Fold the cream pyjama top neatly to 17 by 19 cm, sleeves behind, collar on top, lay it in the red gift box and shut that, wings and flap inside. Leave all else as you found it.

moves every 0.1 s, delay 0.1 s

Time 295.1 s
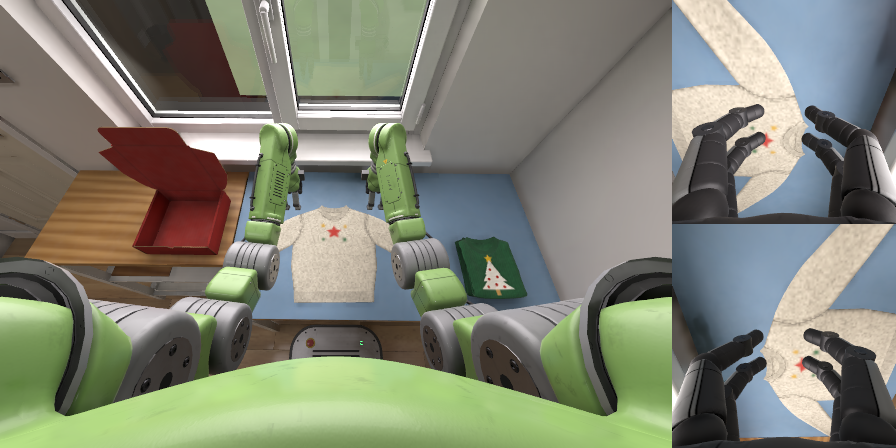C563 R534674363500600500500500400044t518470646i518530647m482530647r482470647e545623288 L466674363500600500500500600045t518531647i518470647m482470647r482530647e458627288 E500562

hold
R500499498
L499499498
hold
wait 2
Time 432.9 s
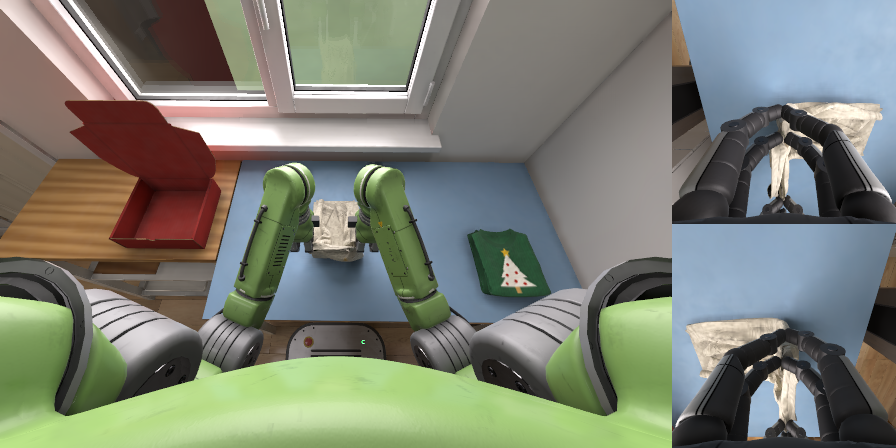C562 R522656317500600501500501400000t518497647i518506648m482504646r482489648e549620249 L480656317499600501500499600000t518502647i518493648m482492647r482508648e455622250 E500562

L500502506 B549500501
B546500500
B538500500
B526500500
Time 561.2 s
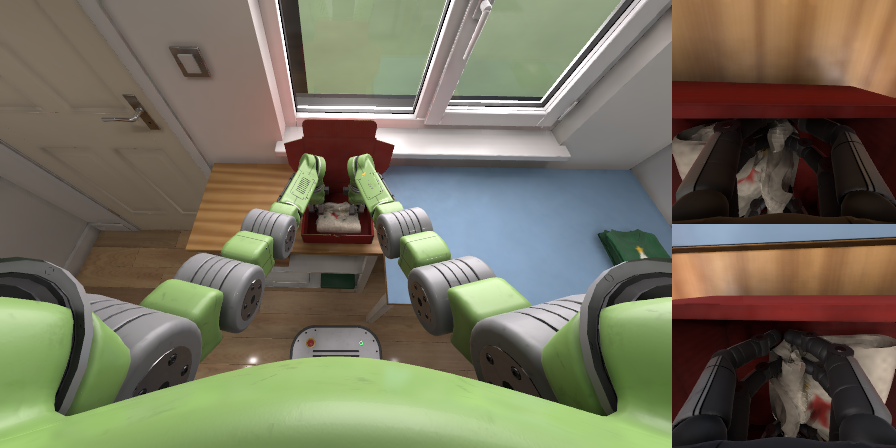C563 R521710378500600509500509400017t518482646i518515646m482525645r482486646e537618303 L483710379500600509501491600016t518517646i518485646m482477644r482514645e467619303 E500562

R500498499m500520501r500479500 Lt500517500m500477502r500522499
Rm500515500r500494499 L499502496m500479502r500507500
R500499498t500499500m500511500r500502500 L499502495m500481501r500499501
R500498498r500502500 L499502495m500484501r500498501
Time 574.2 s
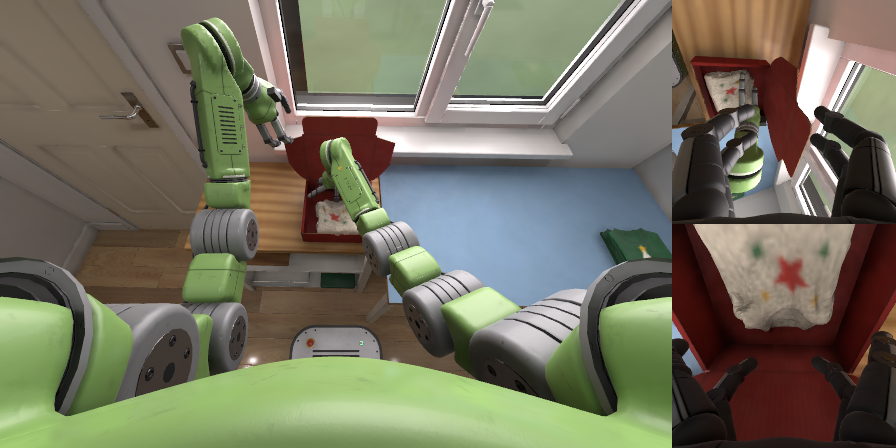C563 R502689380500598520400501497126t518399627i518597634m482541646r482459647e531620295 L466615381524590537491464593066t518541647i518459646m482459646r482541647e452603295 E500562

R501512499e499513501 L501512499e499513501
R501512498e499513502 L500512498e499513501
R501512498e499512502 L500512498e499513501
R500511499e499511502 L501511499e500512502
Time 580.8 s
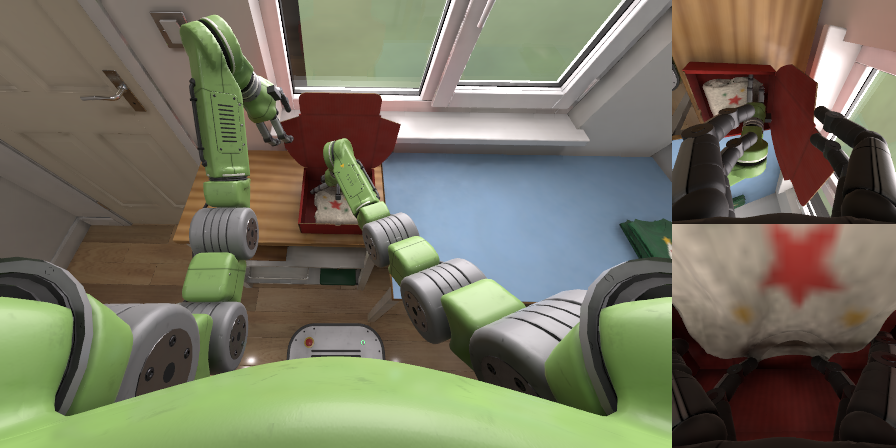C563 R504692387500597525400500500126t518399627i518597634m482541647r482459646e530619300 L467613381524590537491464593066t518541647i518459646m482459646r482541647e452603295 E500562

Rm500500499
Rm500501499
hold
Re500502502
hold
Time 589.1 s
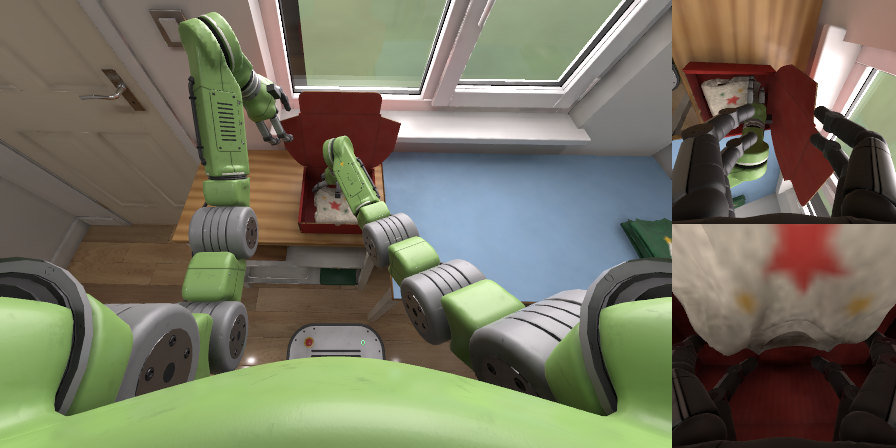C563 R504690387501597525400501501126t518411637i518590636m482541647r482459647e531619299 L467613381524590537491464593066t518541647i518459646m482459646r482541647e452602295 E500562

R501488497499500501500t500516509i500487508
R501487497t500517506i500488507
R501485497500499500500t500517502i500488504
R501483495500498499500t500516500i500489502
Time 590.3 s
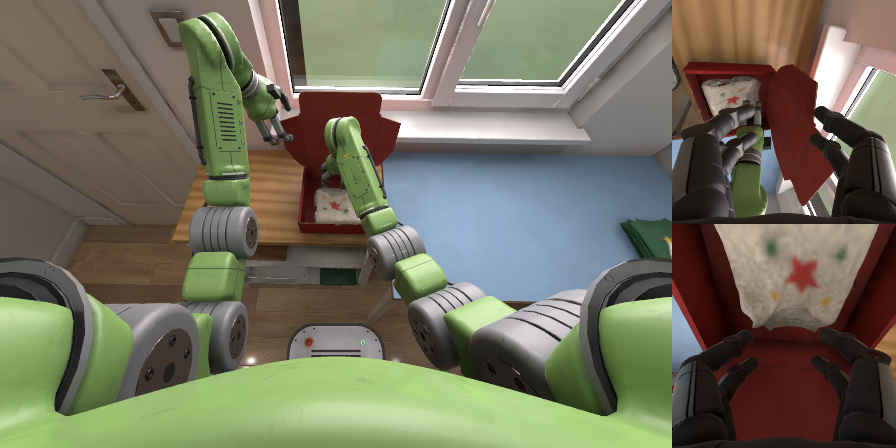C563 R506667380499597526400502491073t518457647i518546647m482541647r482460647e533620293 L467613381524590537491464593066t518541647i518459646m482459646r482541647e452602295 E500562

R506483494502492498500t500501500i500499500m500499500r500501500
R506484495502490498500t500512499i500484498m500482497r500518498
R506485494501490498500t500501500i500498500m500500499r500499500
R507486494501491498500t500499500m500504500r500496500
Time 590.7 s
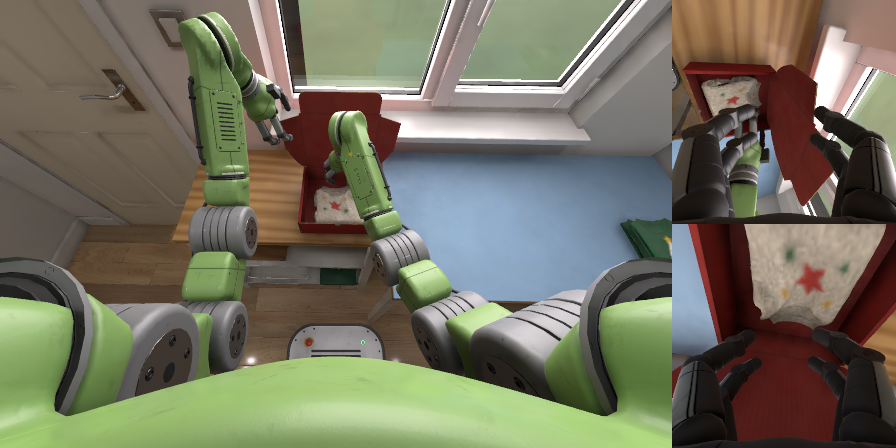C563 R508660378499596528402505478056t518463646i518536646m482532646r482468646e534621290 L466613381524590537491464593066t518541647i518459646m482459646r482541647e452602295 E500562

R508487495502491499500
R508488495502491499500r500496500
R508488495501490498500
R509487495501490498500
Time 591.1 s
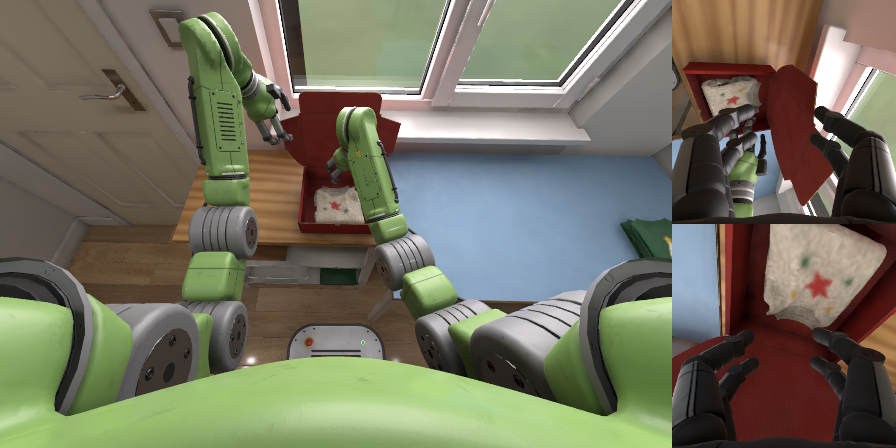C563 R511655376496595531407508465064t518460647i518540647m482540646r482460646e536621288 L466613381524590537491464593066t518541647i518459646m482459646r482541647e452602295 E500562

R509488496502491498500
R509489496502491499500
R510489496501491499500
R510488496501491498500
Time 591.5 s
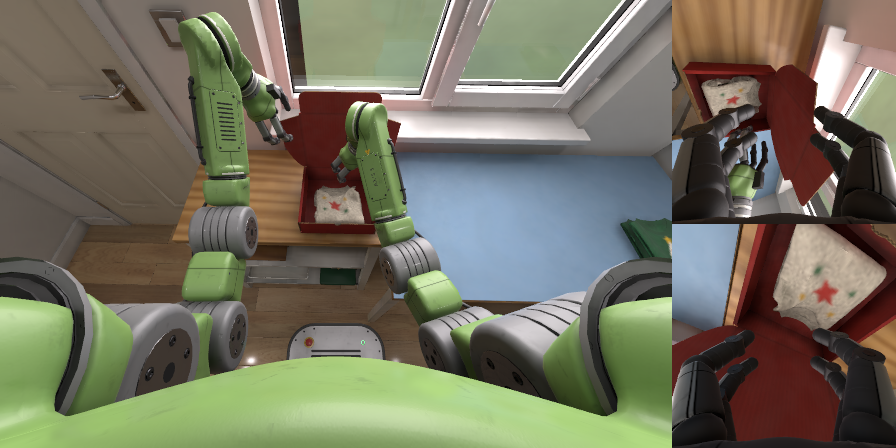C563 R515650375494595532413511452065t518460647i518540647m482540647r482460646e539620286 L466613381524590537491464593066t518541647i518459646m482459646r482541647e452602295 E500562

R509489497502490498500
R509488498502490498500
R510488497502491498500
R510488498502491499500
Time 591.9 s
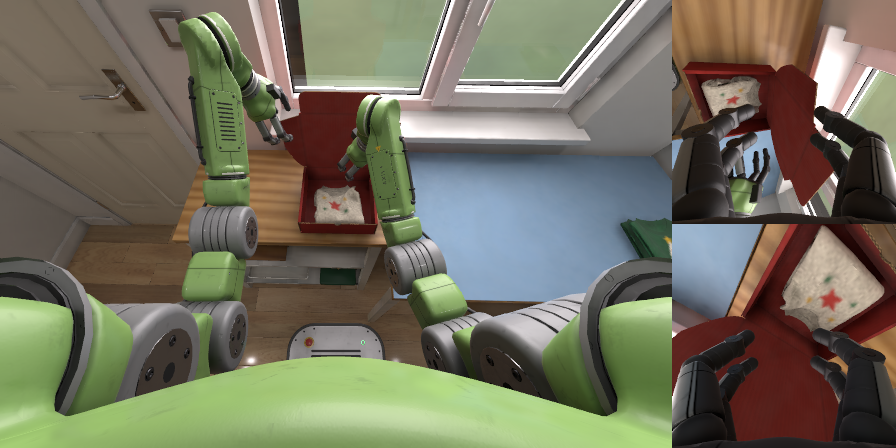C563 R519645374492594533421515440065t518460647i518540647m482540647r482460646e541619285 L466613381524590537491464593066t518541647i518459646m482459646r482541647e452602295 E500562

R510487499501491499500
R510487499501491498500
R509487499502490498500
R509486499503490498500
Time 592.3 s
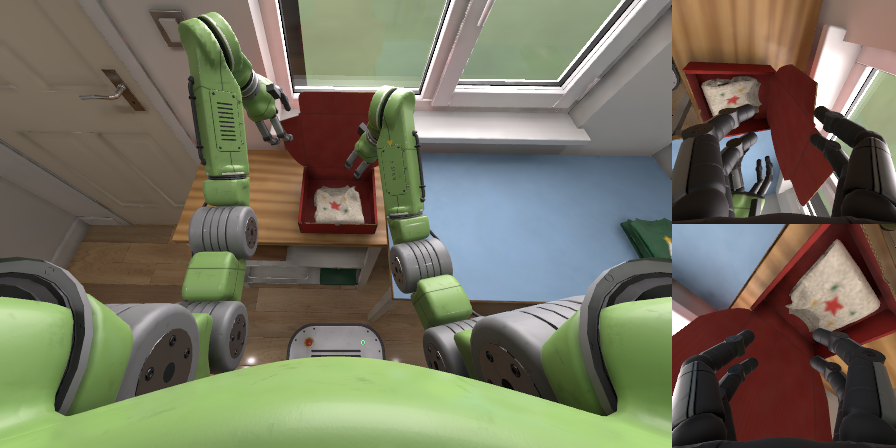C563 R523640374489593534431518430065t518460647i518540647m482540647r482460646e543618285 L466613381524590537491464593066t518541647i518459646m482459646r482541647e452602295 E500562

R510486500503491498500
R510486500502491498500
R510487500502491498500
R510486501502491499500
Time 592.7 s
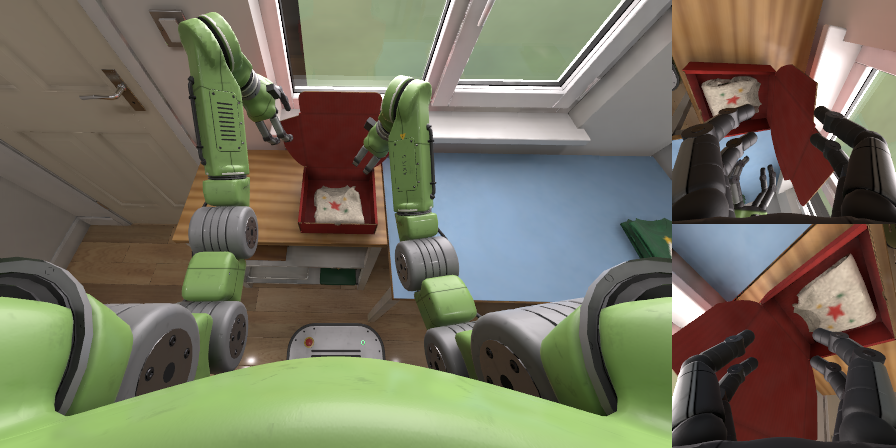C563 R527634374487592536442522422065t518460647i518540647m482540647r482460646e545615285 L466612381524590537491464593066t518541647i518459646m482459646r482541647e452602295 E500562

R511486501502490499500
R511486501502490498500
R511486501502491498500
R510486502503491498500
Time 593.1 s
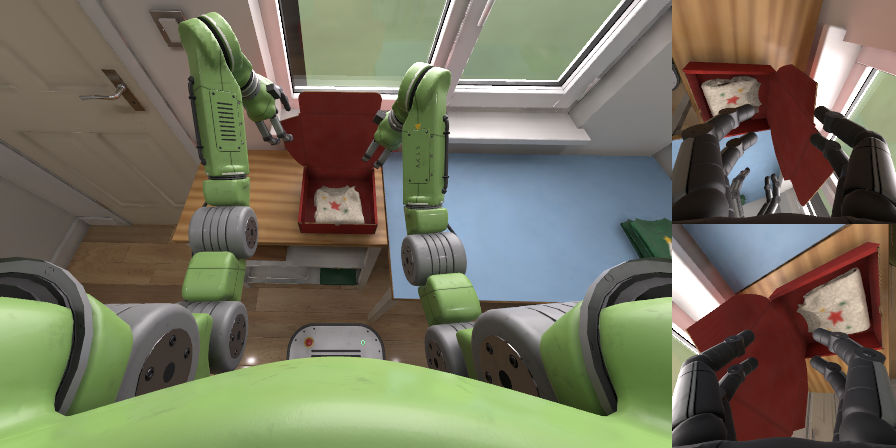C563 R532628375484592537455526415065t518460647i518540647m482540647r482460646e547612287 L466613381524590537491464593066t518541647i518459646m482459646r482541647e452602295 E500562

R510487502502491498500
R510487502502491498500
R510487502502492499500
R510488502502493499500
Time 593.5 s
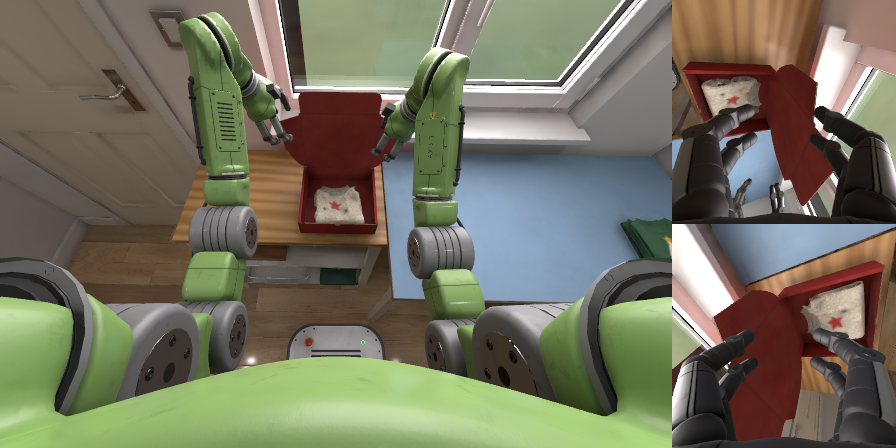C563 R536623376481591537468530410065t518460647i518540647m482540647r482460646e550609289 L466612381524590537491464593066t518541647i518459646m482459646r482541647e452602295 E500562

R509489502502493499500
R508490502502493499500
R507490502502494499500
R507491502501495499500
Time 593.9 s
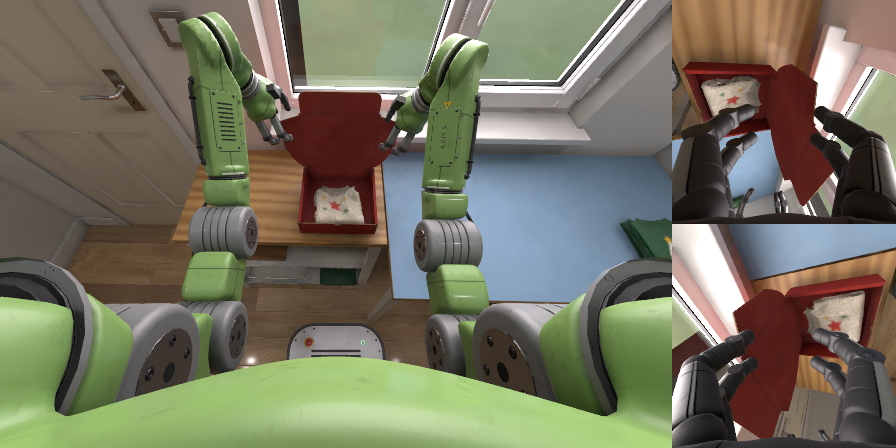C563 R540618378478590538478533408065t518460647i518540647m482540647r482460646e552606290 L466612381524590537491464593066t518541647i518459646m482459646r482541647e452602295 E500562

R506492501501495499500
R505492501501495499500
R505493501501496499500
R505494501501496499500
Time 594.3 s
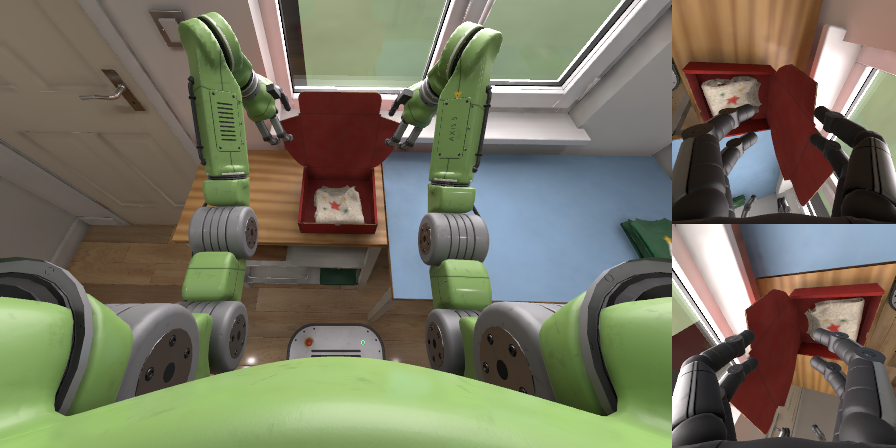C563 R542615379477590537485534407065t518460647i518540647m482540647r482460646e554603292 L466612381524590537491464593066t518541647i518459646m482459646r482541647e452602295 E500562

R504495501501497499500
R503495500501498499500
R502496500501498500500
hold
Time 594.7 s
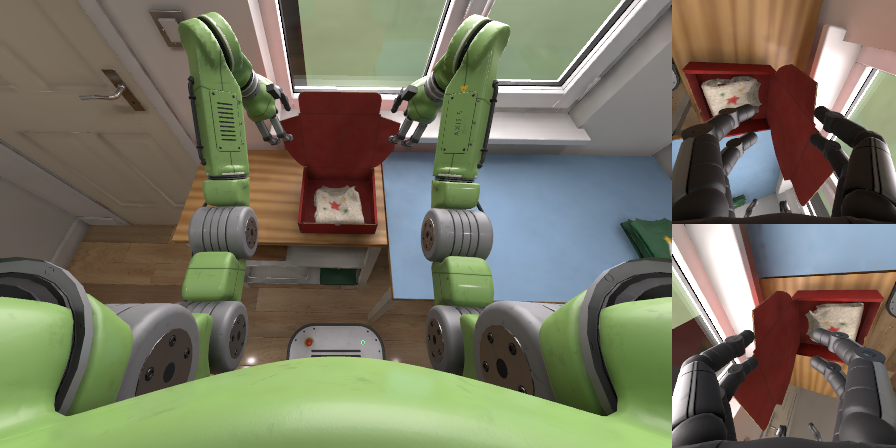C563 R544613380476590537489536407065t518460647i518540647m482540647r482460646e555601293 L466612381524590537491464593066t518541647i518459646m482459646r482541647e452602295 E500562

R501499499
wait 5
R500499498
hold
hold
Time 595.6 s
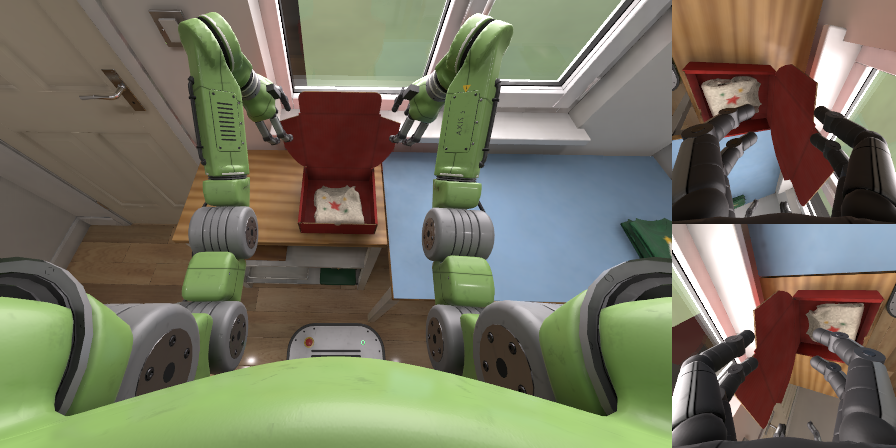C563 R544613380476590537490536407065t518460647i518540647m482540647r482460646e555601293 L466612381524590537491464593066t518541647i518459646m482459646r482541647e452602295 E500562

hold
R500500501499500500500t500506500i500494500m500494500r500506500 L500499501t500494500i500506500m500506500r500494500
R500500504t500511500i500489500m500489500r500511500 L499499505499501500500t500489500i500511500m500511500r500489500
R500500508498500500500t500512500i500488500m500488500r500512500 L499500509498501500500t500488500i500512500m500512500r500488500
R500500511496499500500t500501500i500498500m500498500r500502500 L499501511497501500500t500496500i500504500m500504500r500496500
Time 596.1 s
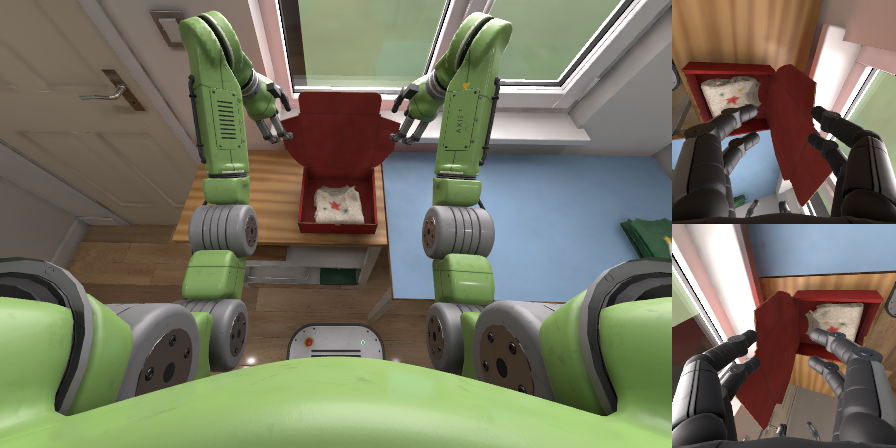C563 R544613381476590536490535407054t518465647i518535647m482535647r482464646e555600295 L466612382524590537491465593055t518535647i518464647m482464647r482536647e452601297 E500562

R500500513496499500500t500509498i500486497m500487497r500513497 L499500513496502500500t500491498i500513497m500513497r500487497
R500501514496499500500t500503500i500497500m500498500r500502500 L498500515495502500500t500497500i500502500m500502500r500498500
R499503514495499500500t500504500i500497500m500497500r500504500 L498501515495502500500t500497500i500504500m500504500r500496500
R499503513494500499500t500510497i500485496m500486496r500514496 L499502514495502500500t500486496i500518495m500518495r500482495
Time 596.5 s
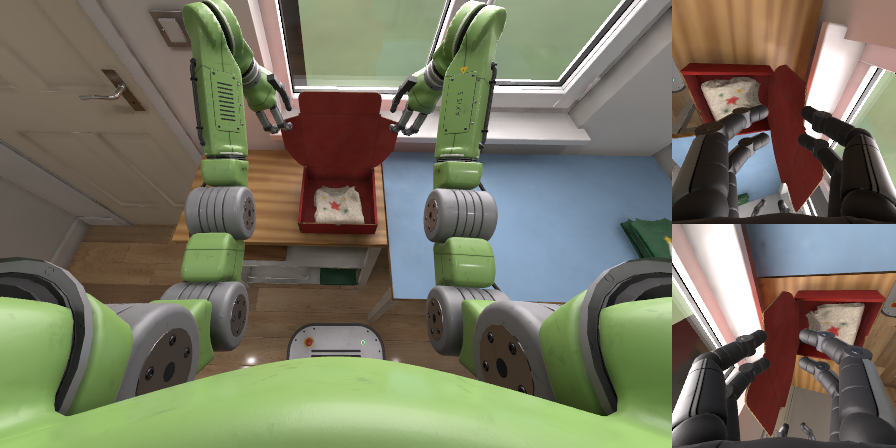C563 R544613386475592531491530405036t518474646i518525646m482525645r482474645e555595301 L466613387525592531493470595036t518526646i518475645m482475645r482526645e451596303 E500562

R500504512495500499500t500501500i500500501m500500501r500501500 L499503513495502500500t500499501i500501501m500500501r500499501
R500505511495499500500i500503501r500497501 L499504512495502500500t500503501
R500506510495499500500t500495502m500507502r500493503 L500505510495502500500t500507502
R499507508495499500500 L500506509495502500500
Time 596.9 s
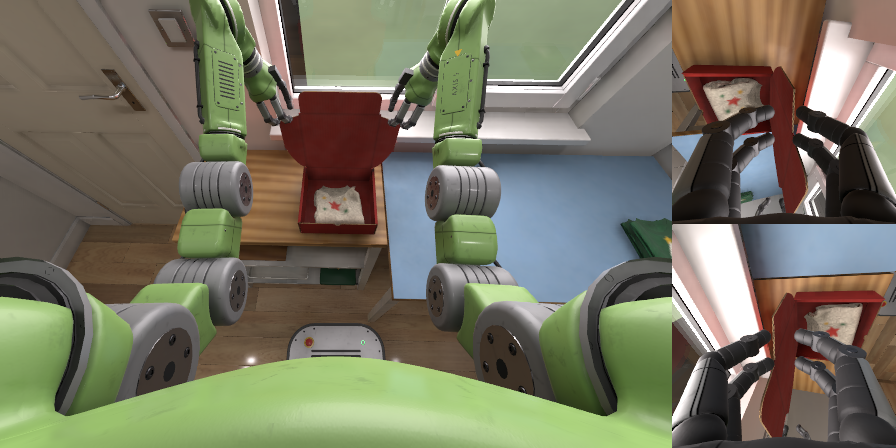C563 R544616392476594523492521403025t518478645i518520646m482521645r482480645e555588308 L466615393526594522496478598023t518520646i518481645m482481645r482519645e451588310 E500562

R499510506495499500500 L501509507495501500500m500499500
R499512505495499500500i500501500 L501512506495501500500
R499514504495499500500 L501514504495501500500
R499515502496499500500 L501515502496501501500
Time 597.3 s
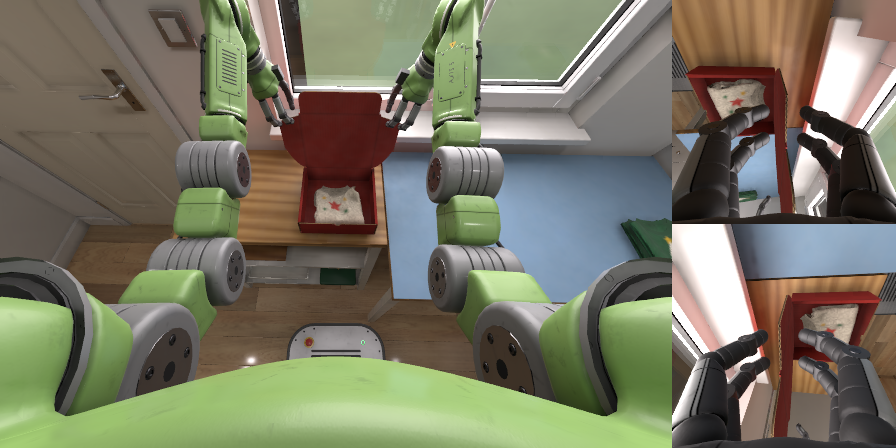C563 R544621396475596513494512401034t518475647i518525646m482525646r482475647e555584314 L466619398526596512499488599033t518525647i518476647m482475647r482525647e451583316 E500562

R499514500497499501500 L501515500497501501500
R500513499497499500500 L501513499497501500500
R500511499498499500500 L501511498498501500500
R499509498 L501510498498501500500
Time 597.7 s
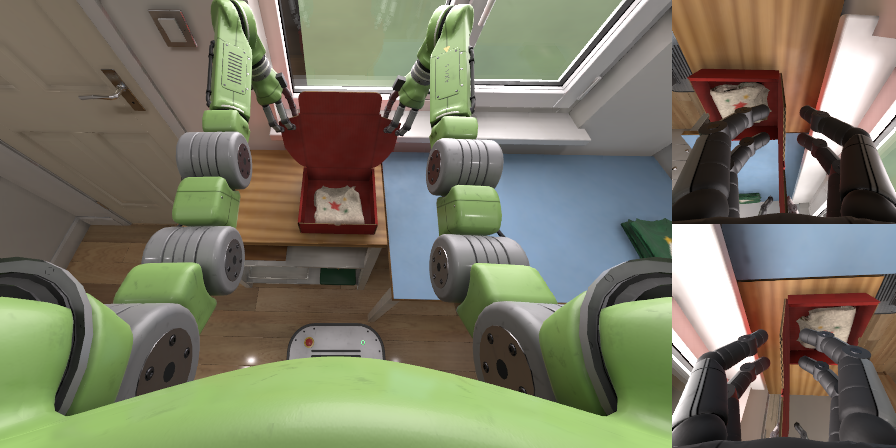C563 R543627397475597506496505400034t518475647i518525647m482525646r482475647e555583317 L466626399526596506501494600033t518525647i518476647m482475647r482525647e451581319 E500562

R499507498499500500500 L500507498
R500505498 L500504498
R500502498 L500503498
R500501498500500500500
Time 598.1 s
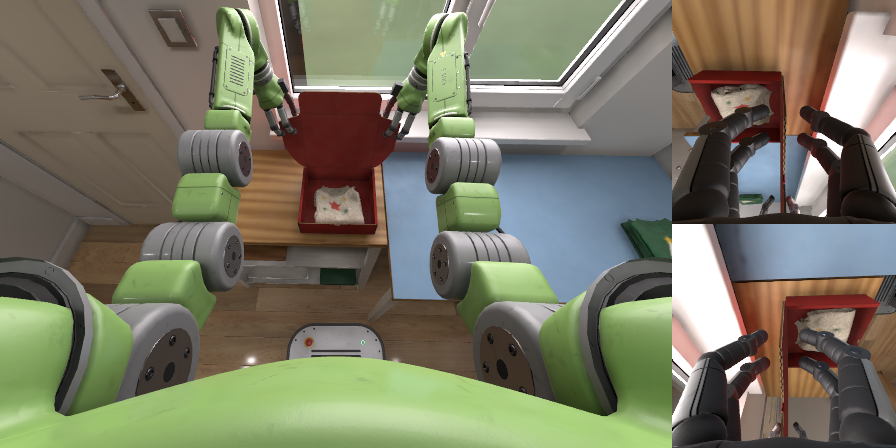C563 R543631397474597504496504400034t518475647i518525647m482525646r482475647e555584317 L467630399526597503502496600033t518525647i518476647m482475647r482525647e451582320 E500562

hold
hold
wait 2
L500499497
hold
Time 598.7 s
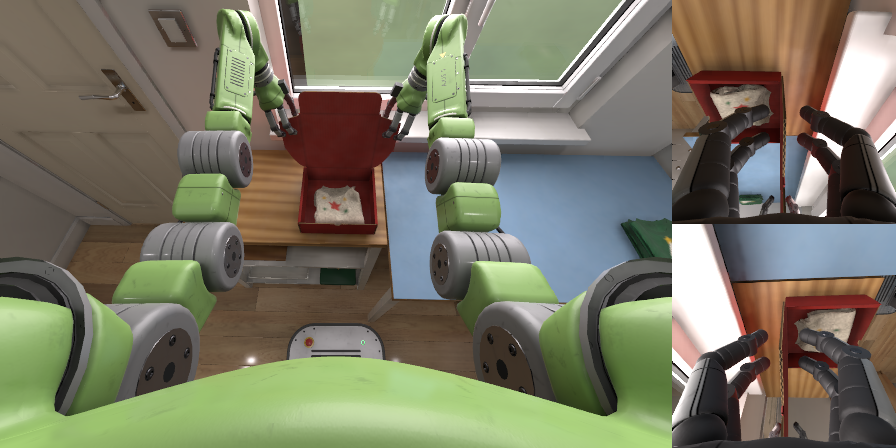C563 R543631397474597504496503400034t518475647i518525647m482525646r482475647e555584317 L467630399526597503502496600033t518525647i518476647m482475647r482525647e451582320 E500562

L500499497
hold
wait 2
R500498498t500505500i500495500m500495500r500506500 L499498498499500500500t500495500i500506500m500505500r500494500
R500498497
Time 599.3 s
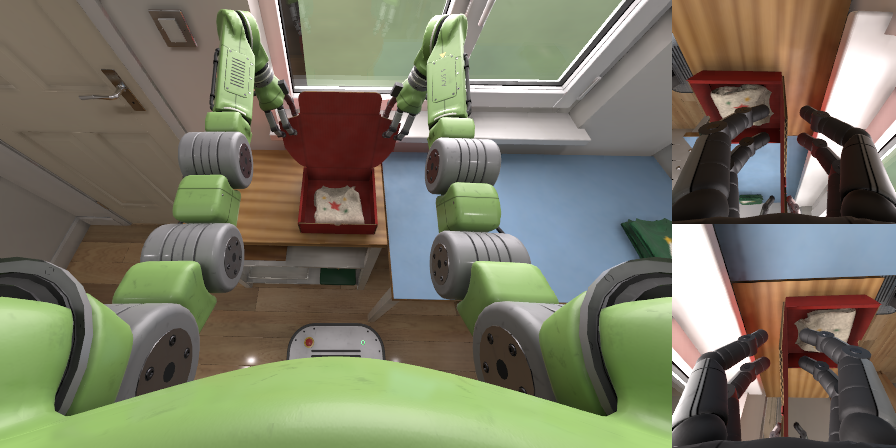C563 R543631397474597504496503400034t518475647i518525647m482525646r482475647e555584317 L467630399526597503502496600033t518525647i518476647m482475647r482524647e451582320 E500562

Rt500505500i500495500r500506500 Lt500495500i500506500m500505500r500494500
Rt500505500i500495500m500495500r500506500 Lt500495500i500506500m500505500r500494500
Rt500505500i500495500m500495500r500506500 Lt500495500i500506500m500505500r500494500
Rt500505500i500495500m500495500r500506500 Lt500495500i500506500m500505500r500494500
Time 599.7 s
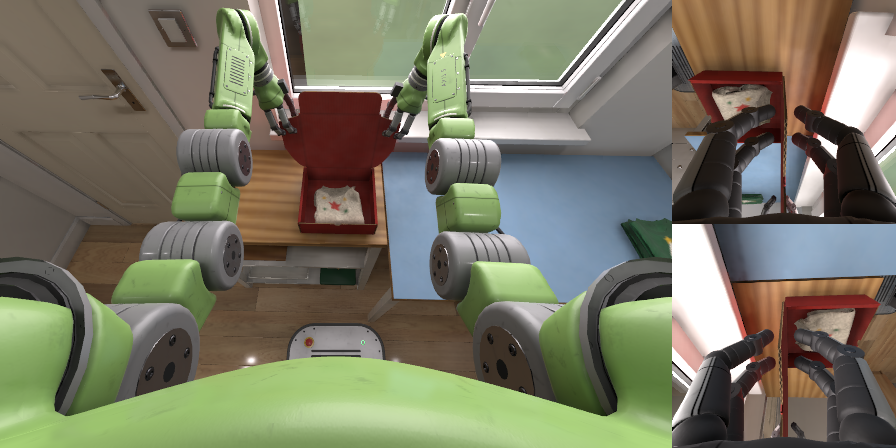C563 R543631397474597504496503400020t518483647i518519647m482519646r482483647e555584317 L466630399526597503502497600018t518517647i518483647m482482647r482517647e451581320 E500562

Rt500505500i500495500m500495500r500506500 Lt500495500i500506500m500505500r500494500
Rt500505500i500495500m500495500r500506500 Lt500495500i500506500m500505500r500494500
Rt500505500i500495500m500495500r500506500 Lt500495500i500506500m500506500r500494500
Rt500505500i500495500m500495500r500506499 Lt500495500i500506500m500506500r500494500
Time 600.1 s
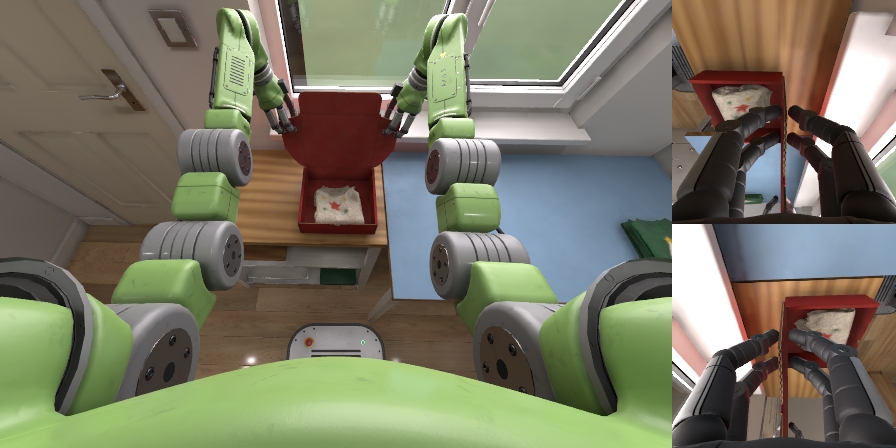C563 R543631397474597504496503400008t518489647i518513647m482513647r482489647e555584317 L466630399526597503502497600005t518511647i518490647m482488647r482510647e451581320 E500562

Rt500505500i500495500m500495500r500506499 Lt500495500i500501499m500506500r500495499
Rt500505500i500495500m500495500 Lt500499500m500506500r500498499
Rt500501499i500498499m500499499r500502499 Lt500489494i500519490m500517491r500482490
Rt500511494i500483491m500483491r500518491 L500500498500499500500t500479487i500535479m500531479r500468479
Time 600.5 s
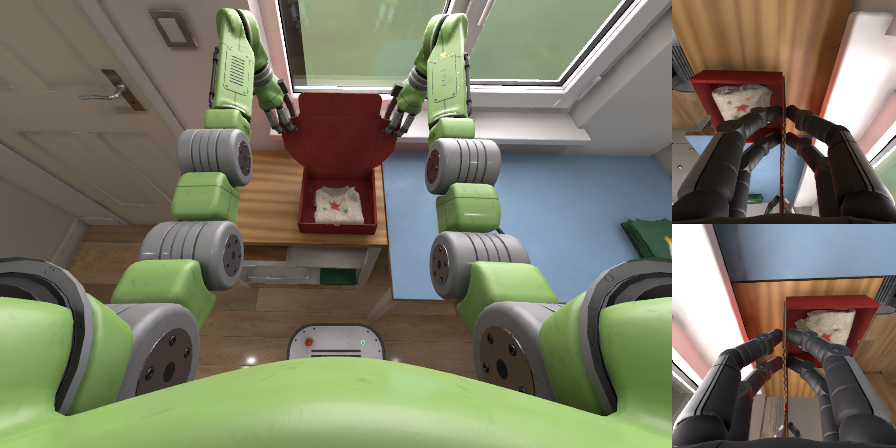C563 R543631397474597504496504400000t518493647i518509647m482509647r482493647e555584317 L466630399526597503502497600000t518508647i518491647m482492648r482507647e451581320 E500562

R499499498499502500500t500522486i500468479m500469480r500532478 L500499497500497500500t500471480i500542468m500540468r500458467
R500498497499504500500t500529480i500460470m500461471r500541468 L500499496500496500500t500472481i500541470m500539470r500459469
R500498495500507500500t500528481i500461471r500539470 L500499495499493500500i500540470
R500499494500510500500t500527482 L500499494499490500500
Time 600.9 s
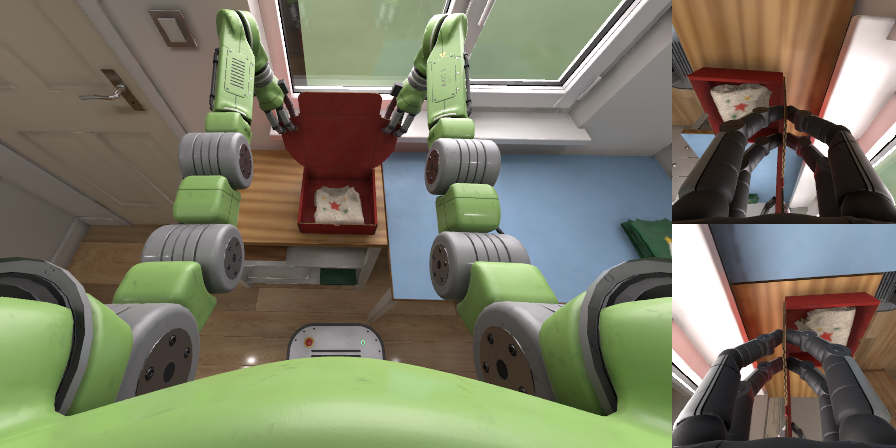C563 R543631396475597504492502400000t518495645i518507646m482508645r482496646e555584317 L467630398526597503497497600000t518506646i518494646m482493646r482505646e451582319 E500562

R499498493499513500500 L500499493499488500500
R499498493498515501500r500538471 L501499493499486500500
R498499493498516501500 L501499493499484500500
R498499493499516500500 L502499493498483499500
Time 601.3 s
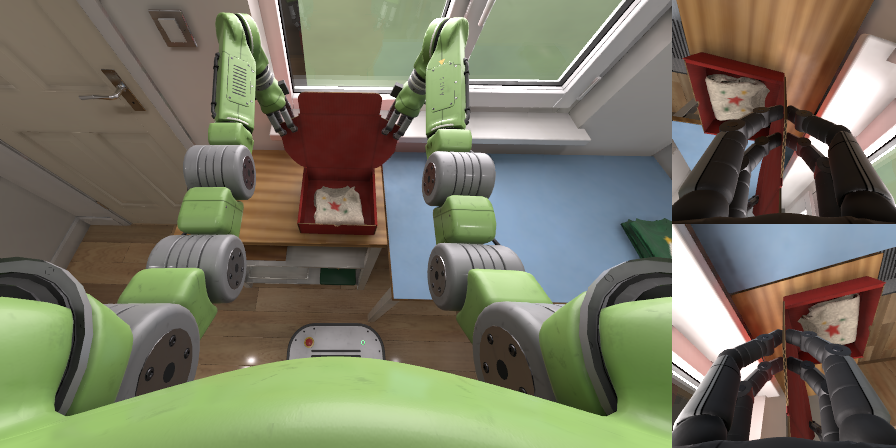C563 R543631394475597508472501404000t518495645i518507645m482508645r482496645e555588314 L467630396525597507478499598000t518507646i518495646m482493646r482505646e452587317 E500562

R497499493499516500500 L502499493499484499500
R497499493500516501500 L503499492500484500500i500539471
R496499493500517501500 L503499492500483500500
R496499493500517500500 L504499493499483500500
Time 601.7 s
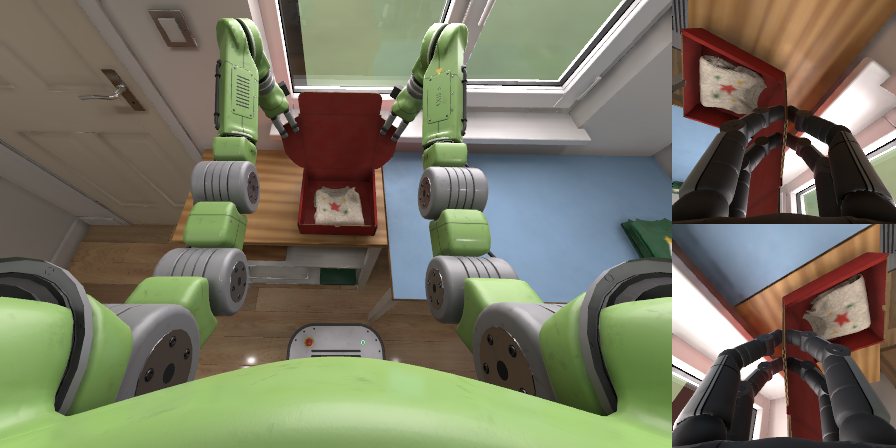C563 R542631392477597512453500412000t518495645i518507645m482508645r482496645e554594310 L467630394523597511458500591000t518507646i518495646m482493646r482505646e453593313 E500562

R495499494500516500500 L504499494499483499500
R494499495500516500500 L504499494500484499500
R494499495499517500500 L504500494500484500500
R494499495499516501500e495504496 L505500494500484500500
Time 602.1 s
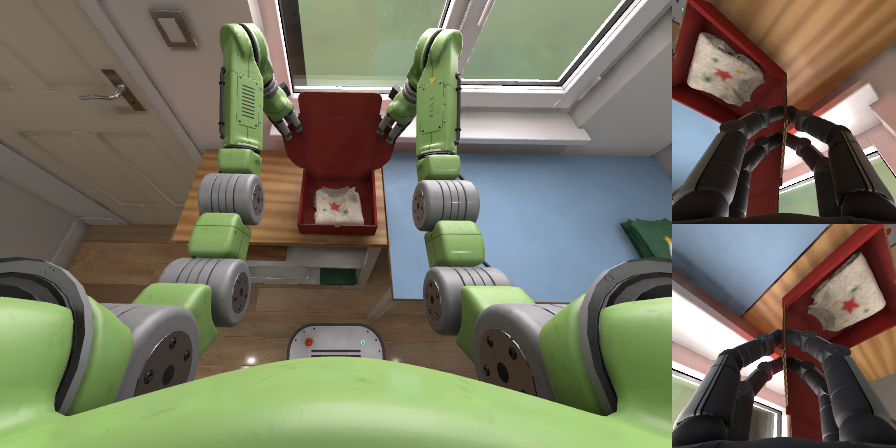C563 R541631390482597518430501428000t518495645i518507645m482508645r482496645e552599307 L468630392519597517434500575000t518507646i518495646m482493646r482505646e454598310 E500562

R495499495500514501500e496503496 L505499495500486500500
R496498496500511500500 L505499496500489500500
R496498497500508500500 L504499497500492499500
R496499498500506500500 L503499497500494499500
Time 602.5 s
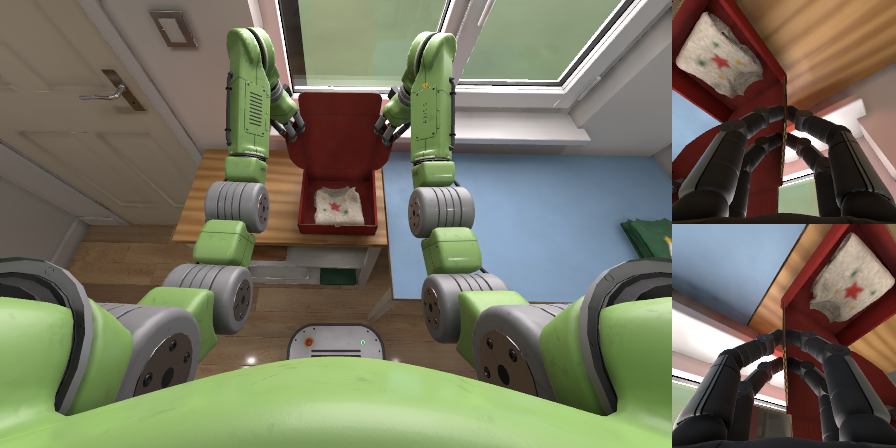C563 R540631389486597521418500443000t518495645i518507645m482508645r482496646e550601305 L470630391515597520421500561000t518507646i518495646m482493646r482505646e456601308 E500562

hold
R498499498 Li500539472m500539470
R498499498500500501500
hold
